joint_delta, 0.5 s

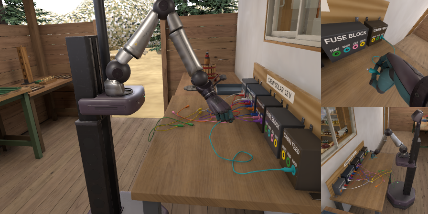R joints -15 41 -12 114 77 -21 -4, 567 -33 906, 31 15 -94, 46 -89 0, 1, tips 18 34 106, 19 57 107, 7 45 63, -10 43 56, -22 42 51. Torso joints 726. Base. Camera 429 -1015 1309, -16 93 -32, 99 15 -5

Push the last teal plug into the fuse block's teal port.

R536658603224918265300499t502508496i502491495m500500499r500500500l501499501 B500500500
